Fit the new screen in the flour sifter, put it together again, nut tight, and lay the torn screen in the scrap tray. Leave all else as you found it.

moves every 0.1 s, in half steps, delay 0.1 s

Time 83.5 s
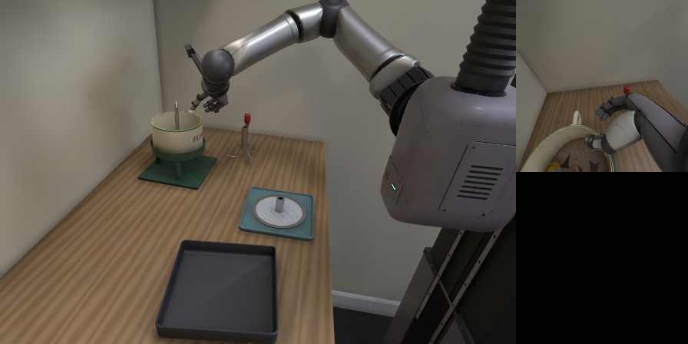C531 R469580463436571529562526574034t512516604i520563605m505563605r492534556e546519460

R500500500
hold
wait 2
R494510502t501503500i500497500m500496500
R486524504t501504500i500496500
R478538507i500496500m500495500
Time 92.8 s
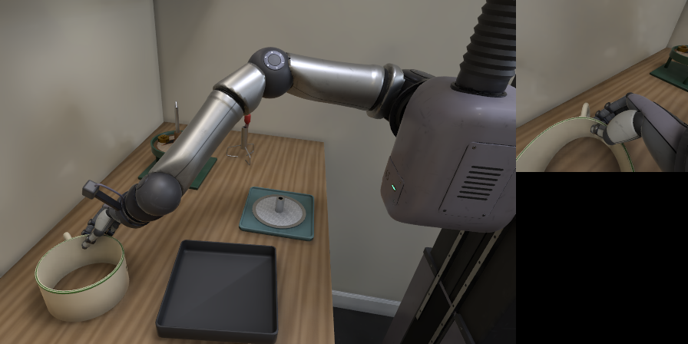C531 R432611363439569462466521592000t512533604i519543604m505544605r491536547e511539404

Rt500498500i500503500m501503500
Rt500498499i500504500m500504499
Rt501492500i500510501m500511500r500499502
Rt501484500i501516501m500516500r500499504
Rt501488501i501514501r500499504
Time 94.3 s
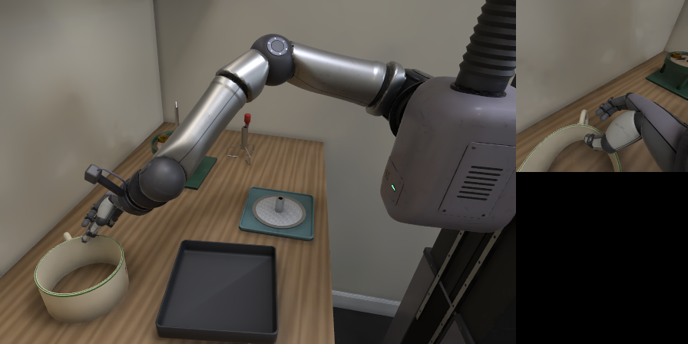C531 R434603365439569461466521592034t512516605i520563605m505562605r492534555e512534407

R552400556
R560420575506498501500
R570446600507498503500
R578466621509498503500
R586480635509498503500
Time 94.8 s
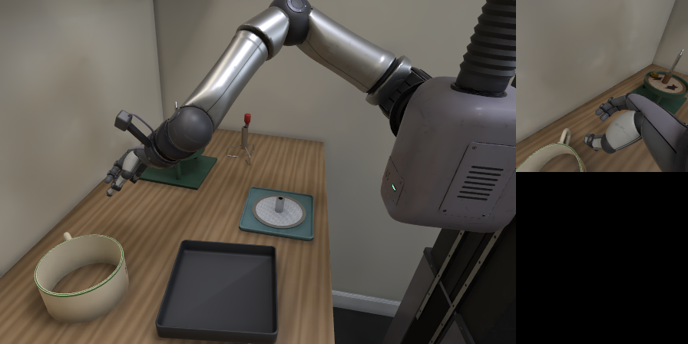C531 R444586378438569463465518592034t512516605i520563605m505562605r492534555e519518421

R590486645511498502500
R593488650511498502500
R594488651512496504500e610492631
R594488651512496504500e624508631
R596490650511496505500
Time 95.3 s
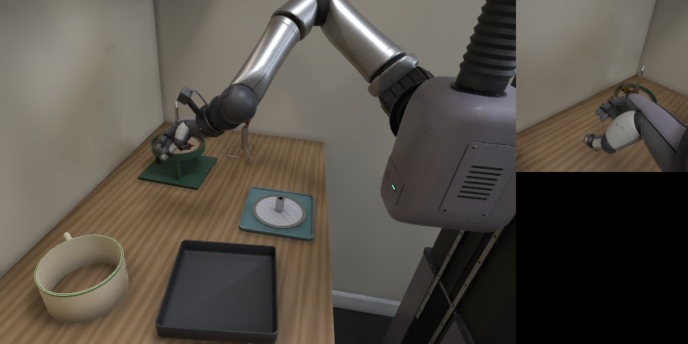C531 R461583407437570467463510592034t512516605i520563605m505562605r492534555e535511444

R593490647509498503500
R590490642509498503500
R573492612508498502500
R550498578
R527502544
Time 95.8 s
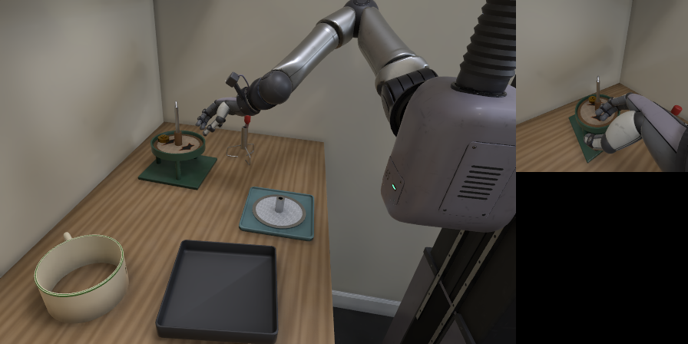C531 R477581434436570470461504592034t512516605i520563605m505562605r492534555e565518467

R513502530503500501500
R508502526503500501500e528506505
R505500526504500502500e513474491
R503498527503500505500e485398450
R505498526e453334394
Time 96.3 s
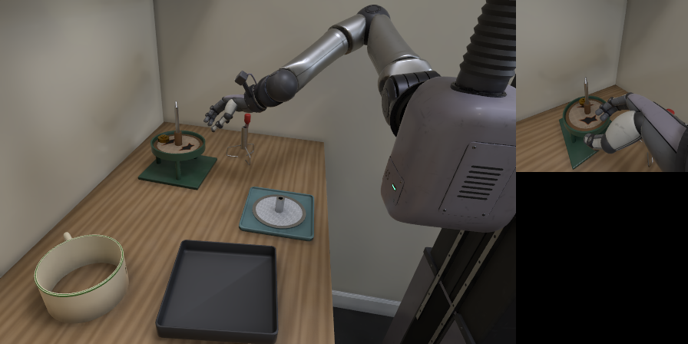C531 R480582441435571471461502592034t512516605i520563605m505562605r492534555e574523471

R497504536503500501500e433332371
R478514551502500496500e432394401
R450526562502500496500e434468452
R422534564
R414536555
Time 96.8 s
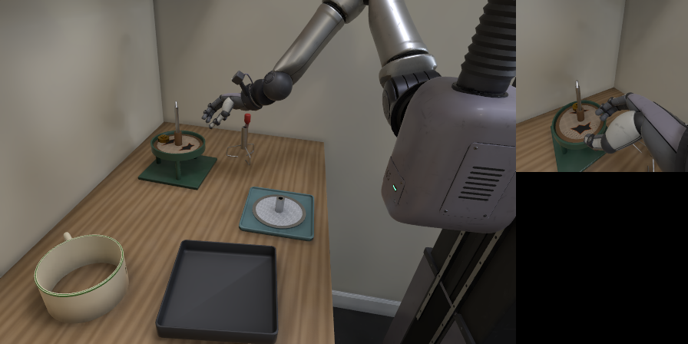C531 R476584449435571472460500592034t512516605i520563605m505562605r492534555e564500455

R423530540
R443520523
R469510511
hold
hold
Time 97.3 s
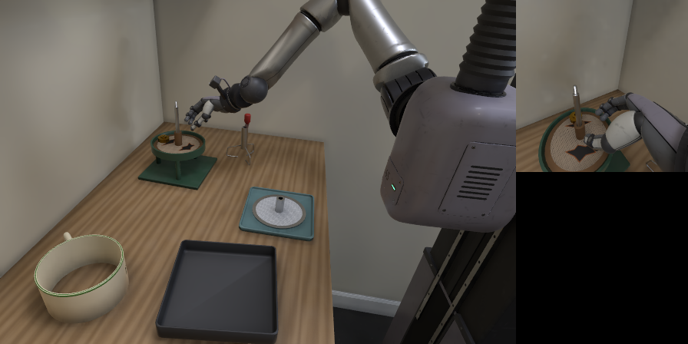C531 R464589456435571472460500592034t512516605i520563605m505562605r492534555e553505455

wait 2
Rt500499500i500501500
Rt500494501i499508501m499493497
Rt500484501i496517501m499481483
Rt500478499i494522499m499476467
Rt501480498i495518497m500483463
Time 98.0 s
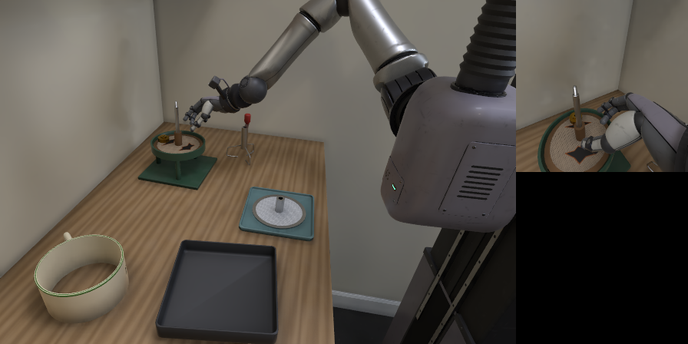C531 R464589456435571472460500592043t512506606i518575607m505548595r492534555e553506455

Rt500487498i498510498m500493476
Ri498503499m501498492
Rm501500496
hold
Rm500500498
R494504494t500513501i500492501
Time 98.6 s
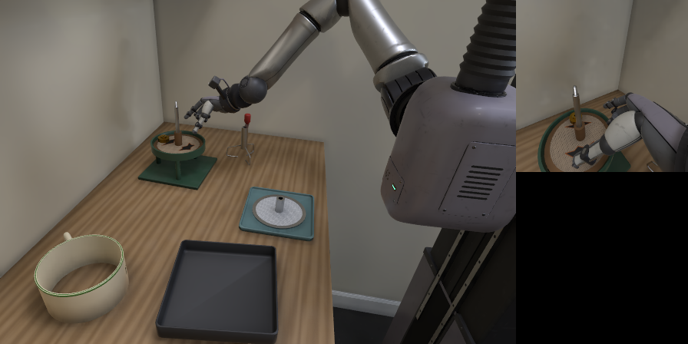C531 R464589456435571472460500592061t512490603i513589604m505537562r492534555e553506455

R484516491t500516501i500489501
R474526486t500514501i500489501
R467534483t500512500i500487500
R466534482t500513500i500487500
R468532485i500489500
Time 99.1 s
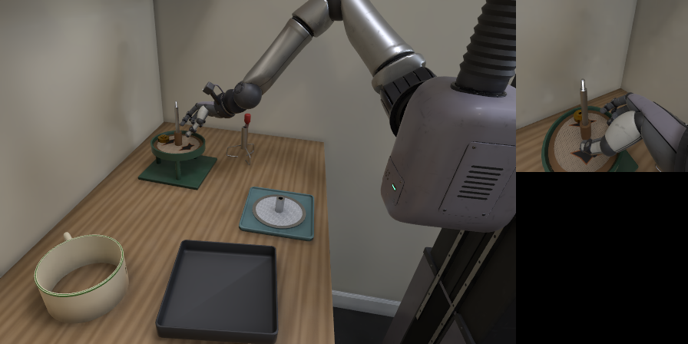C531 R460593455435571472460500592033t512508605i513572605m505536563r492534555e549508454

R477526487t500503500i500495500
Rt500501500i500495500
R494506494t500498500i500499500
Rt501507499i501491499m500500499
Rt500502500i500499500m500501500
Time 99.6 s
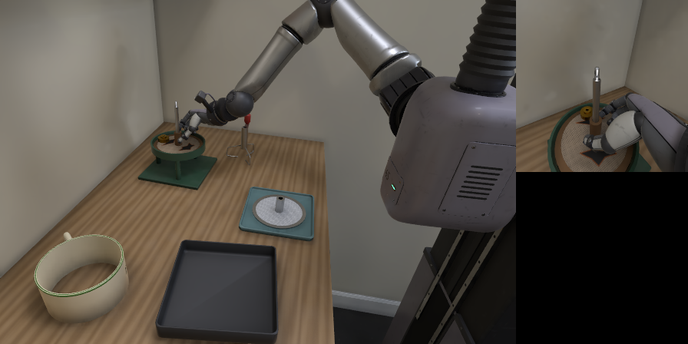C531 R456597453435571472460500592022t512515605i513563605m505536562r492534555e543512453

Rt501510498i501491498m500500499
Rt499499500i499503500m500500501
Rt499503500i499497500
Rt499502501i499499501
hold
Rt500504500i500496500
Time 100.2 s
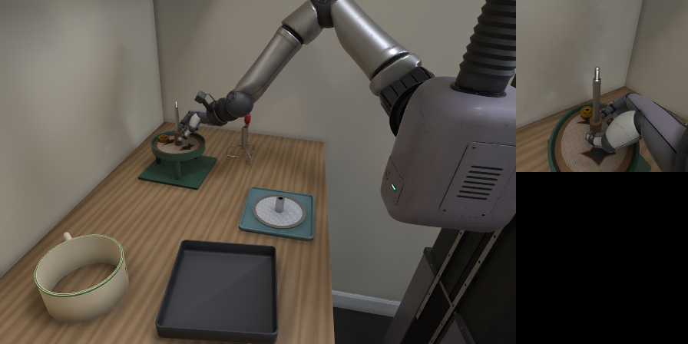C531 R456597453435571472460500592014t512520604i513558605m505536563r492534555e543512453

Rt500505500i500495500
Ri500495500
Rt500501500i500499500
Rt501505498i501495498m500500499
Rt501509497i501491497m500500497r500500497
Rt501510497i501490497
R502498499500504500500m500500497
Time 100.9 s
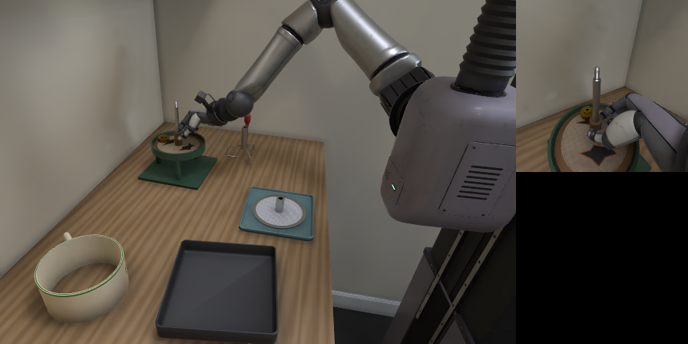C531 R456597453435571472460500592007t512525604i513553605m505537561r492534554e543512453

R503498498500510500500m500500497r500500498
R503496498500520500500r500500498
R504496495500532500500m500500497r500500498
R503496493500542500500
R502498492501548502500m500500497r500500498
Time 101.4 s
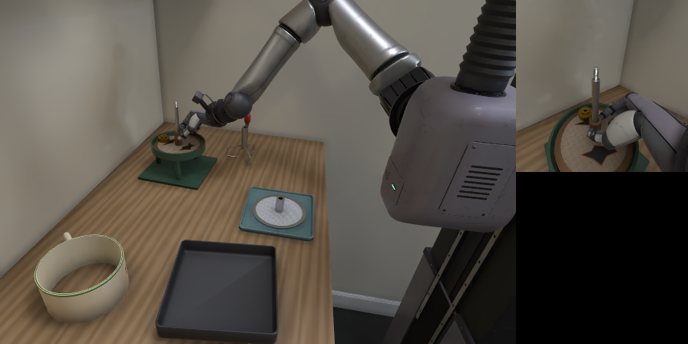C531 R456597453433571479470500596007t512525604i513553605m505537557r492534550e541511451

R502498492501552502500
R502498492500552500500
R502498492500552500500m500501498r500501498
R502498492500552500500
R502498492502552499500
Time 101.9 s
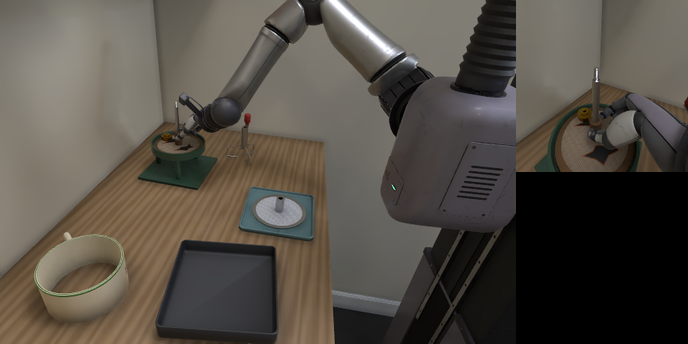C531 R456597453429570502504500600007t512525604i513553605m505537554r492535548e533510441

R502498492502552499500
R502498492500552500500r500501499
R500498493500550500500
R499498491500550500500
R500498493500550500500
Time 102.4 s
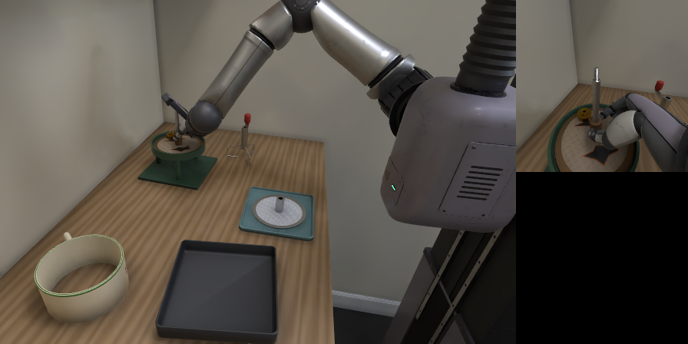C531 R456597453434571526537500593007t512525604i513553605m505538553r492536546e526513433

R499498491500552500500
R499498491500552500500
R497498492500552500500
R497498492500550500500
R498498494500548500500
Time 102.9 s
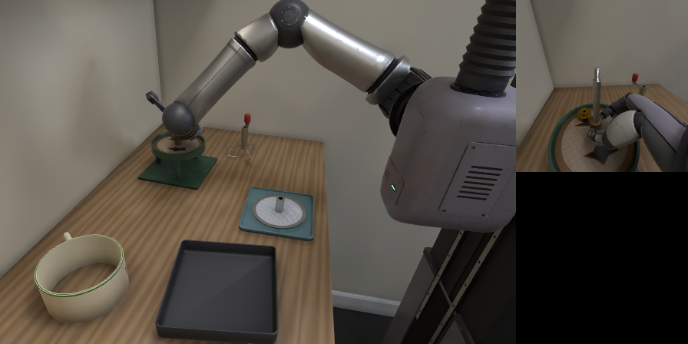C531 R456597452447571547566500575007t512525604i513553605m505538553r492536546e520520427

R500498493500540500500
R501498494500530500500
R501498494
hold
hold
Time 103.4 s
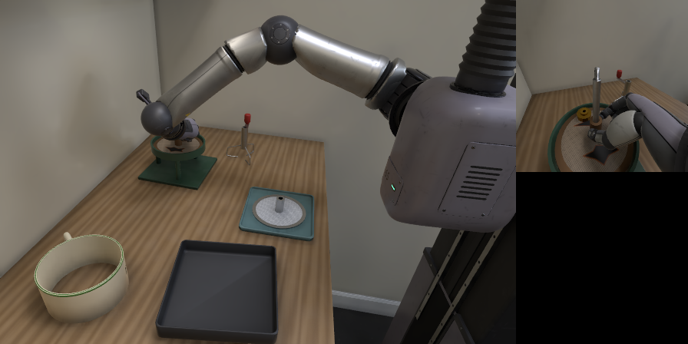C531 R456597452458571557581500559007t512525604i513553605m505538553r492536546e516527423

Rt503509498
hold
hold
Rt501505499i501496499
Rt499500500i500499500
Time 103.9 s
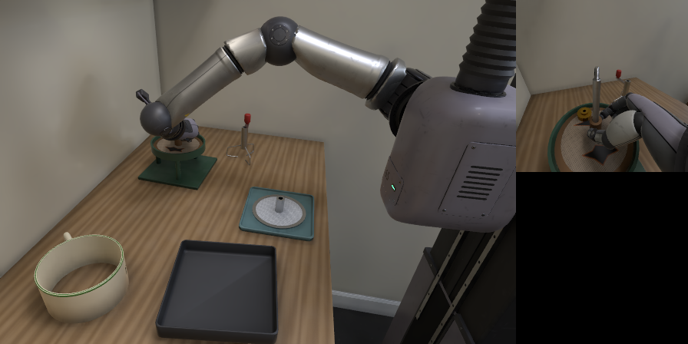C531 R456597452459571557581500558007t513525604i513553605m505538553r492536546e516528423

Rt499499500i500502500
Rt500497500i500503500
Rt500496500i500504500
Rt500494500i500505500m500500502r500499502
Ri500504500m500500505r500499504
Rt501497500i500503500r500499504
Rm500500505r500499505
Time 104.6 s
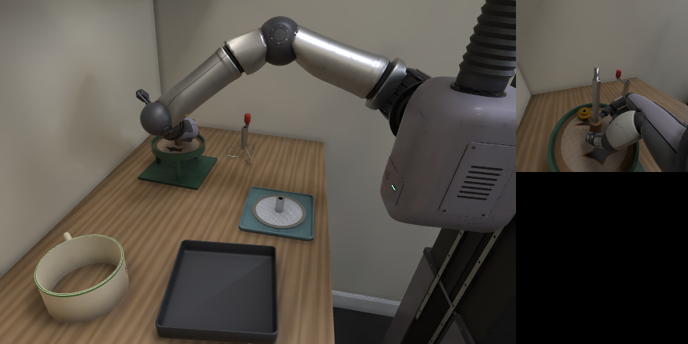C531 R456597452459571557581500558017t512519604i513559605m505538555r492535548e516528423

Rm500499504r500499505
R502498499500494500500m500499504
R503498501500484500500m500500502r500500503
R504498502500466500500m500500502
R507496503501446502500m500500501
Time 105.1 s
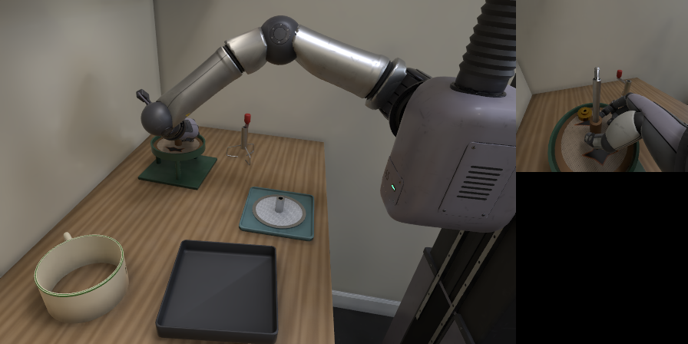C531 R456597452457571556580500560019t513518604i513561605m505537561r492534555e516527423

R508496504500430500500
R511496505500420500500
R509498506500416500500
R508500504500414500500
R508500504499414498500
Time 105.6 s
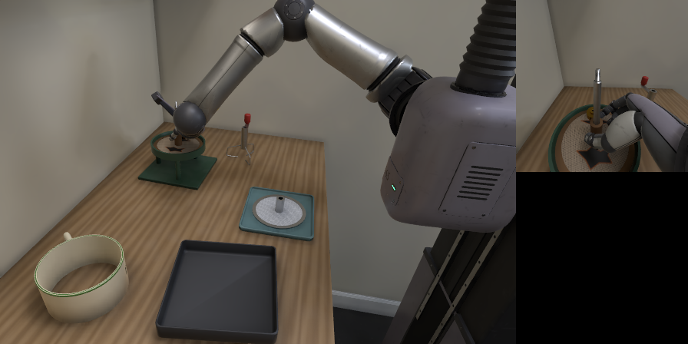C531 R456597453437570534547500588019t513518604i513561605m505537562r492534556e523516430

R505500504499414498500
R505498504499414498500
R503500505500414500500
R503500505500420500500
R502500503500432500500
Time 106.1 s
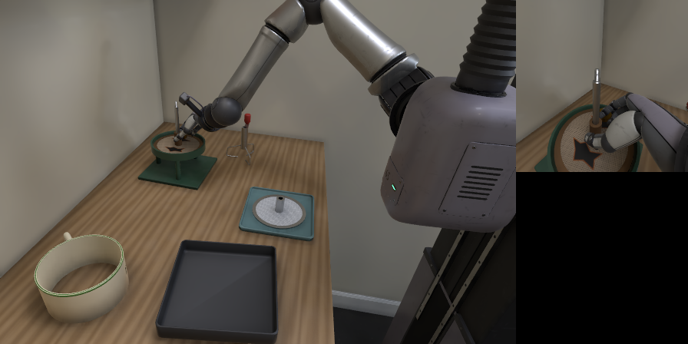C531 R456597453429571495493500600019t513518604i513561605m505537562r492534556e534510442

R503498501500448500500
R502498499
hold
hold
hold
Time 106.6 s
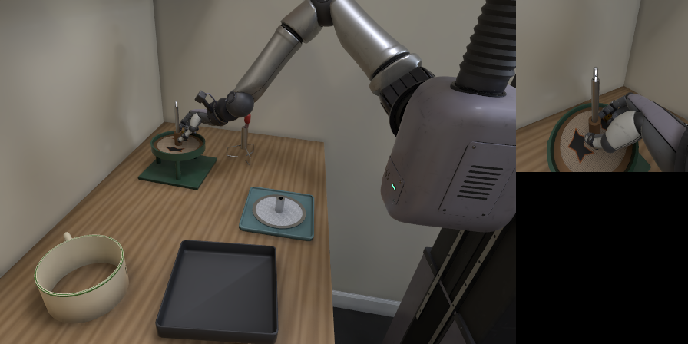C531 R456597453435571472461500592019t513518604i513561605m505537562r492534556e542512452

hold
Rt500504500i500496500
Rt500505500i500495500
Rt500505500i500495500
Rt500504500i500495500
Rt500504500i500495500
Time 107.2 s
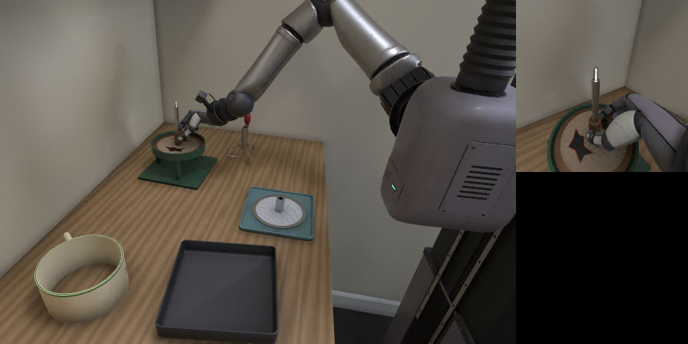C531 R456597453435570472460500592012t513522604i513557605m505537562r492534556e543512452

Rt500504500i500495500
Rt500500499i500498500
Rt500504499i501495499m500500499r500500499
Rt500509498i501491497m500500497r500500497
Rt501510497i502490496
Rt501511497i502489496m500500497
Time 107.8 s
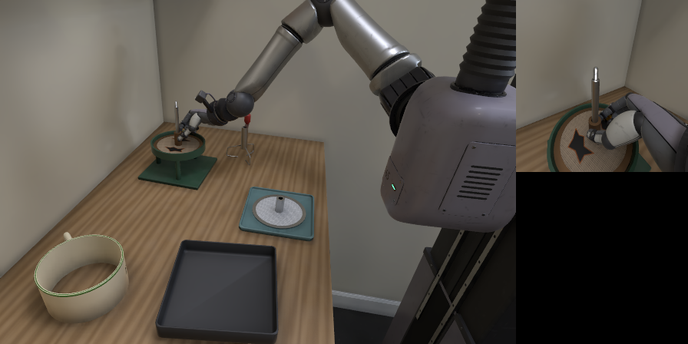C531 R456597453435570472460500592008t513524604i513552605m505537561r492534554e543512452

R501498497500506500500i502490497m500500497r500500498
R502498496500514500500t501509498i501491498r500500498
R501498494500528500500t500506499i500495499m500500497r500500498
R503498493502538499500t501505499r500500498
R502498492502546499500r500501499
R502498492502550499500
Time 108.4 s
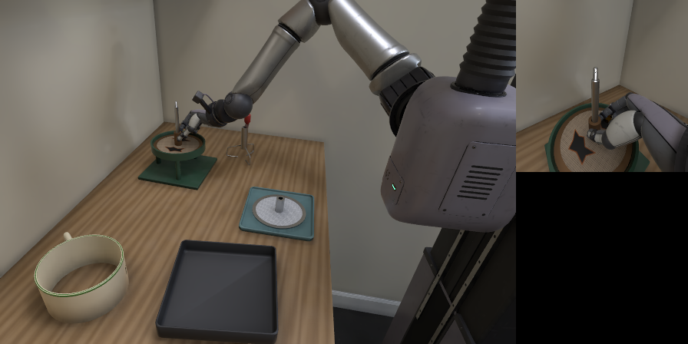C531 R456597453432570479471500596008t512525604i513553606m506537556r492534551e539510448

R502498492500552500500m500500501
R502498492500552500500i501494498
R502498492500552500500t502506498i501493498m500501500r500500499
R502498492500552500500m500500499e463514460
R502498492502552499500
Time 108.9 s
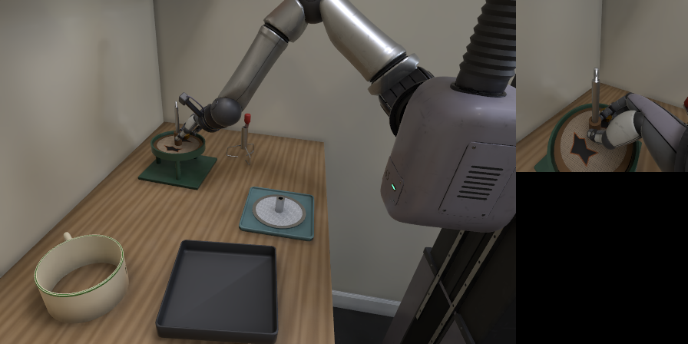C531 R456597453429571500500500600007t512525604i513552605m506537556r492535550e531509438

R500500493502550499500t501507499
R499500491500550500500
R499498491500552500500
R499498491500552500500
R499498491500552500500
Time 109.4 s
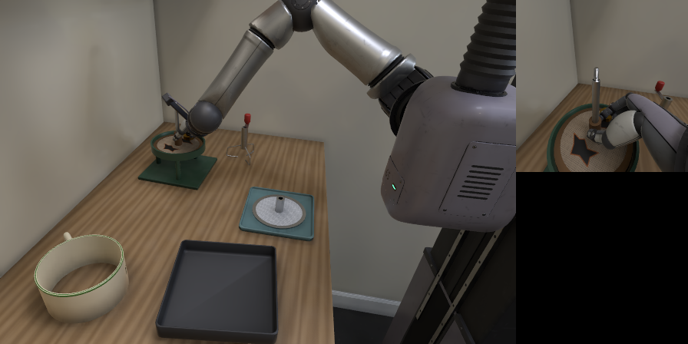C531 R456597453434571526537500593007t512525604i513552605m506537555r492535549e525513431

R497498492500550500500
R497498492500550500500
R497498492500550500500
R497500492500550500500
R498500494500544500500
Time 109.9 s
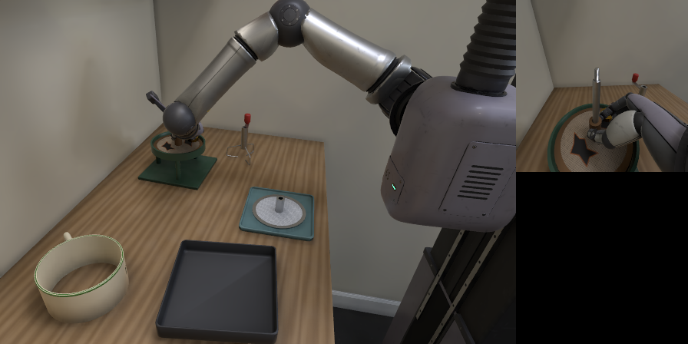C531 R456597452447571546566500576007t512525604i513552605m506537555r492535549e519520426

R498500494500536500500
R499500496500524500500
hold
hold
hold
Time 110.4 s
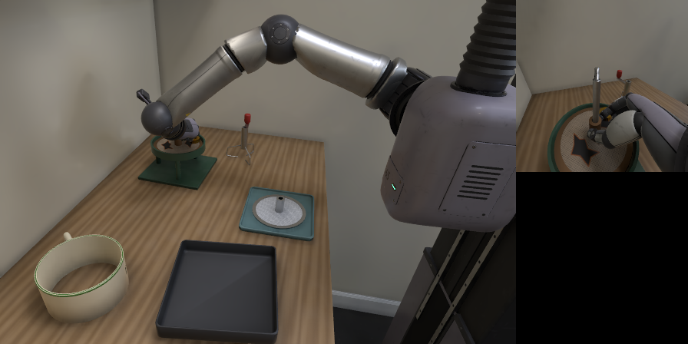C531 R456597452459571557581500559007t512525604i513552605m506537555r492535549e516527422

Rt503506498
hold
Rt502505499i501495499
Rt500502500i500498500
Rt500499500i500501500
Rt500498500i500502500
Rt500497500i500503500
Rt500496500i500504500
Rt500491500i500510500m500499502r500499503
Rm500500504r500499504
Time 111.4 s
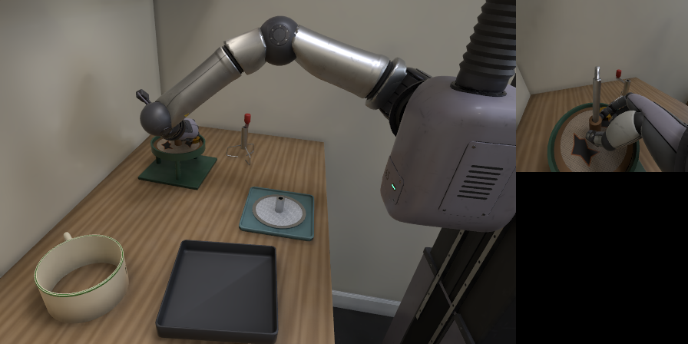C531 R456597452459571557581500558012t512522604i513556606m506537555r492535549e516528422

Rm500500505r500499505
Rm500500505
Rr500500502
Rr500500501
R504494495
R510484486
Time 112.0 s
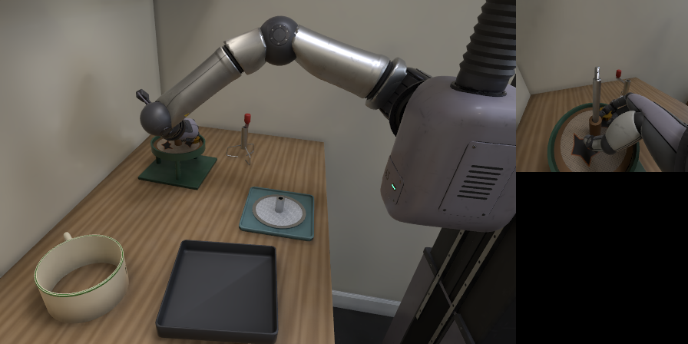C531 R456597452459571557581500558024t512514604i513565606m506536562r492534555e516528422

R518470476
R525460469500496500500
R530456470500490500500
R530468484502474499500
R528484503501458497500
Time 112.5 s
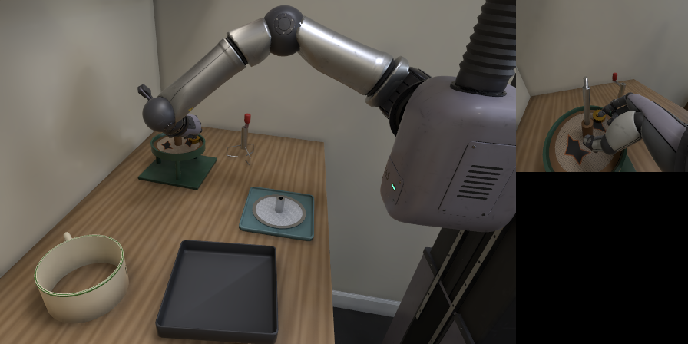C531 R458593448458571557580500560024t512514604i513565606m506536562r492534555e518522422

R528498520501438497500
R530504530499424496500
R532508534498416494500
R533508535498412494500
R532510534498412494500
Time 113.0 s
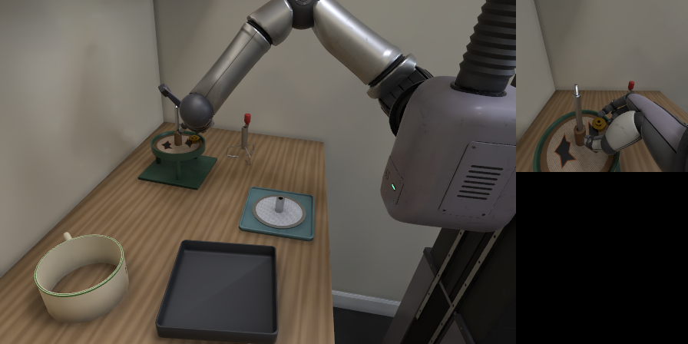C531 R463591451441571537552498585024t512514604i513565606m506536562r492534555e527510430

R532512534497412495500
R531512535497410495500
R529512533498412494500
R527510530498418494500
R524508525499426496500
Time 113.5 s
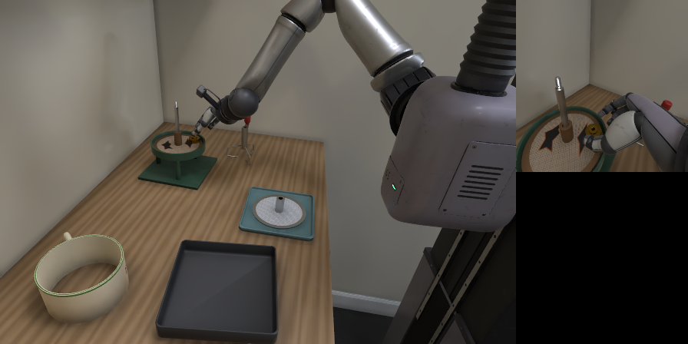C531 R468594458433574498496499600024t512514604i513565606m506536562r492534555e542504445

R519506518499444496500
R513504513501460497500
R507502507502476499500
R504502502500486500500
R501500502
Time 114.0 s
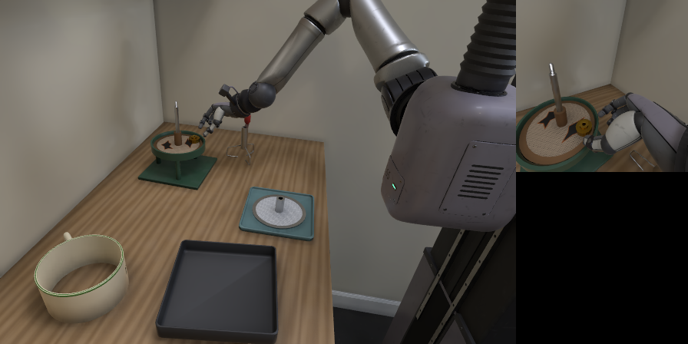C531 R471595461440576474460500592024t512514604i513565606m506536562r492534555e555507457

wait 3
R501498497
hold
hold
R491506497500494500500
R481514493500490500500
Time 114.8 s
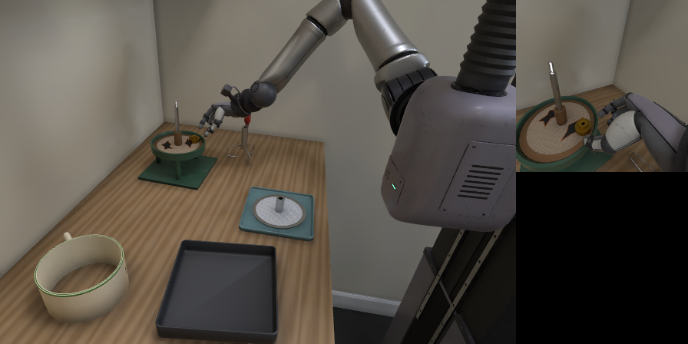C531 R472595461441575472458500591024t512514604i513565606m506536562r492534555e557507458

R473524492500488500500
R470528491500488500500
R474528491
R479526490
R487516492
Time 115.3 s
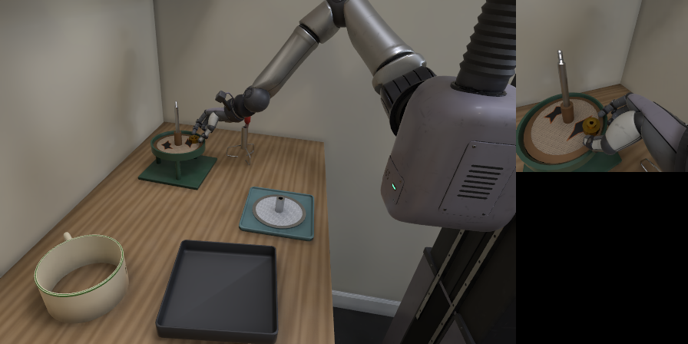C531 R467600460443576468451500587024t512514604i513565606m506536562r492534555e553512460

R494510494
hold
Ri499500499
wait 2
Rt499504500i500496500
Rt499505500
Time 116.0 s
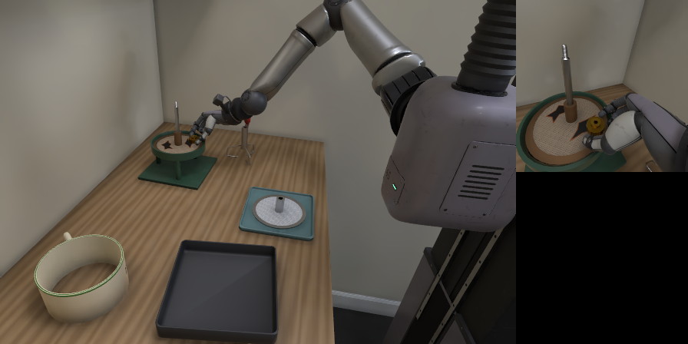C531 R466601459443575468451500587024t513514604i513565605m506536562r492534555e551514460

hold
Rt499504500i500496500
Rt499504500i500496500
Rt499504500i500496500
Rt499504500i500496500
Rt499500500i500496500
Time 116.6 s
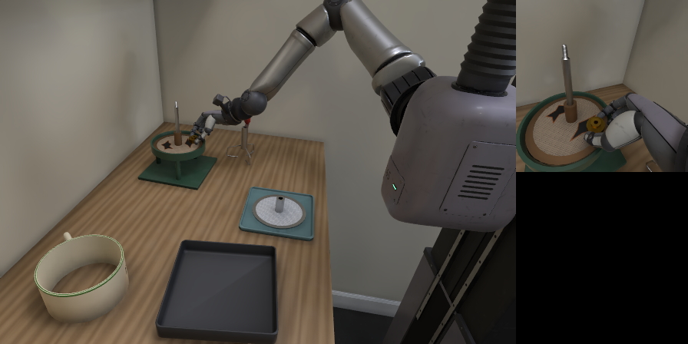C531 R465601459443575468451500587016t514520605i513559605m506536562r492534555e551514460

Rt499502500i500499500
Rt499506499i500495499m500500499
Rt500511498i501491498m500500497r500500498
Rt499511497
Rt499511497i501490497m500500497r500500497
Rm500500497
Ri501490498r500500498
R501502497m500500497r500500498
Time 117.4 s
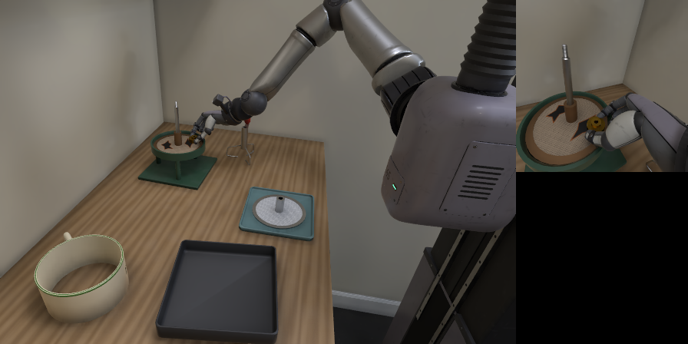C531 R465601459443575468451500587013t514521604i513558605m506536558r492534552e551514460

R498500497
R498490497m500500497r500500498
R498478497
R499468498t500508498i500491498m500501498r500501498
R501464497t501505499i500494499
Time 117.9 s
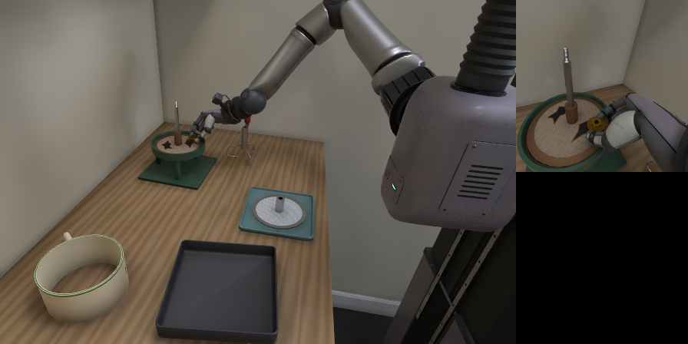C531 R465600459443575468451500587013t513522604i513559605m506536554r492534549e551513460

R503470498t501504499i500495499m500501501r500501500
R502480499t501506499i501494499m500500502
R502488499t501507499i501493499
Rt501508498i501492498r500501500
Rt501509498i501491498m500500499r500501499
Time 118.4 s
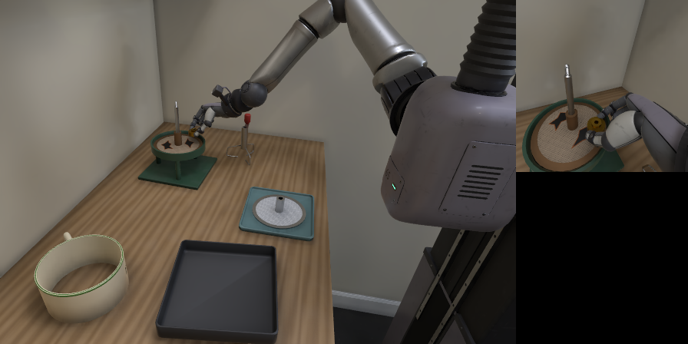C531 R465596459443575468451500587014t513521604i512559606m506537555r492535549e553510458

Rt501510498i501490498
Rm500501498r500501499
R501498497i502489498
Ri502489497r500500499
hold
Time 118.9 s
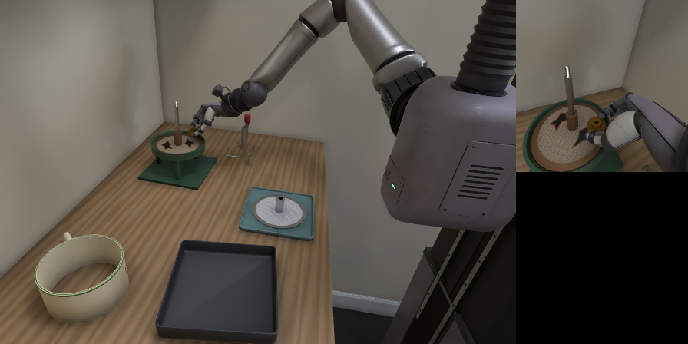C531 R465596459443575468451500587014t513521604i512558606m506538553r492536548e553509458

R502498496
R509496492500506500500
R519494482502514499500
R538492470501530497500
R553490457502542496500
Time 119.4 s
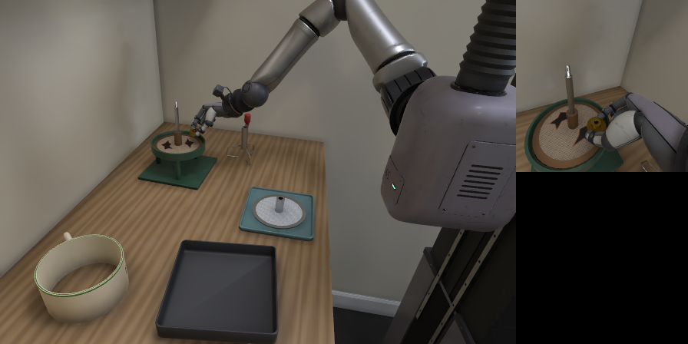C531 R467595458442576470454500589014t513521605i513558605m506538553r492536547e553508457

R568488447501556494500
R577488439503562491500
R572492428505560482500e457450404
R559498415508550468500e451458391
R532510404508532454500e444472388
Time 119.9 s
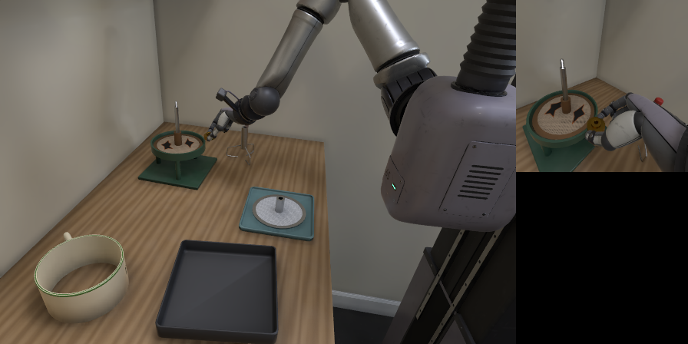C531 R479593449439579492488501599014t513521605i513558605m506538553r492536547e547499444

R506518395506516441500e440490396
R488524388503504433500
R478528387501498430500
R476530386501494430500
R476530386500494428500
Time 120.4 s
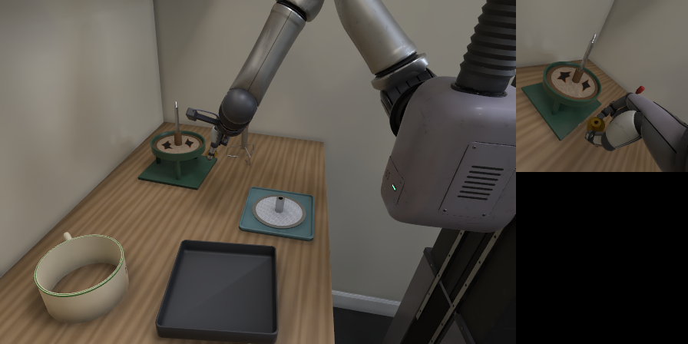C531 R480598430473596502498498600014t513521605i513558605m506538553r492536547e536497425

R476532389500494428500
R478534395500494428500
R480540412501492430500
R484548433505488432500
R489554459506484433500
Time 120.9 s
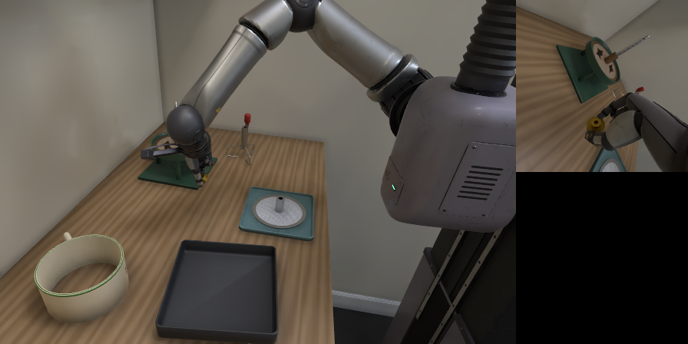C531 R477604411520598503493499600014t514521605i513558605m506538553r492536547e522511415

R493560478507482435500
R495560489507480438500
R497556495507482442500
R498544497508484454500t501508498i501494499
R501532497507490467500t501505499i500496499m500499501r500500501
